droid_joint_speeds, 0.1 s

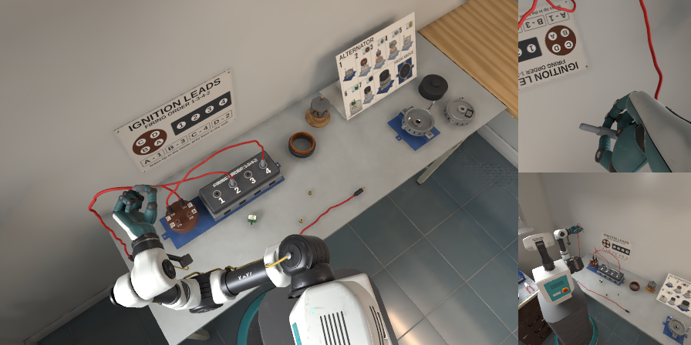R joints 49 1 114 -80 -90 -109, 339 -419 581, -35 -88 31, 73 -47 -50, 0, tips 16 36 105, 20 56 107, 6 45 63, -10 43 56, -22 42 51. Torso joints 450. Base. Camera 158 -14 1374, -10 -42 -90, -97 24 -1

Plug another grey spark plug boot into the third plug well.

[-0.23, -0.07, 0.28, -0.17, 0.28, -0.27, 1.00, 0.000, 0.000, 0.000, 0.000, 0.000, 0.000, 0.000, 0.000, 0.000, 0.000, 0.000, 0.000, 0.000, 0.000, 0.000, 0.000, 0.000, 0.000, 0.00]
